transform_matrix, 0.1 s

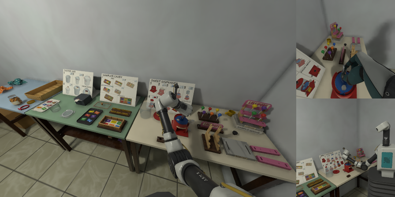R 516 -420 203, 44 -37 -82, -65 -76 0, 3, tips 15 34 124, 16 60 125, 7 45 63, -10 43 56, -22 42 51. Base. Camera 92 -28 681, 78 -22 -59, -27 -96 1
matrix: 0.625 -0.645 0.440 0.516 -0.531 -0.764 -0.367 -0.420 0.573 -0.004 -0.820 0.203; gripper: 0.003; thumb: 0.015 0.034 0.124; index: 0.016 0.060 0.125; middle: 0.007 0.045 0.063; ring: -0.010 0.043 0.056; little: -0.022 0.042 0.051
base: 0.000 0.000 0.000

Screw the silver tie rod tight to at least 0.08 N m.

matrix: 0.625 -0.646 0.438 0.515 -0.532 -0.763 -0.366 -0.419 0.571 -0.004 -0.821 0.204; gripper: 0.000; thumb: 0.017 0.045 0.120; index: 0.019 0.046 0.121
